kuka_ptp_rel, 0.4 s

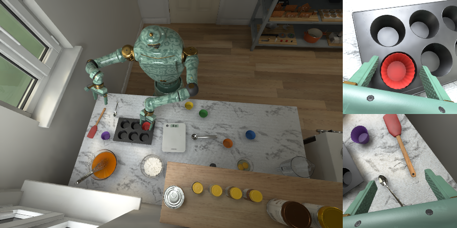R joints 84 71 -42 121 -158 132 12, 517 -392 1013, 47 -17 -87, -36 -93 -1, 91. L joints 109 11 -95 84 -134 73 33, 646 -46 908, 51 -27 -82, -45 -90 1, 78. Torso joints 200. Base. Camera 1008 290 2055, -38 -12 -92, -12 99 -8

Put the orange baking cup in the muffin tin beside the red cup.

L: PTP_REL {A1 2.06, A2 2.28, A3 0.75, A4 1.86, A5 1.53, A6 1.55, A7 -1.23}
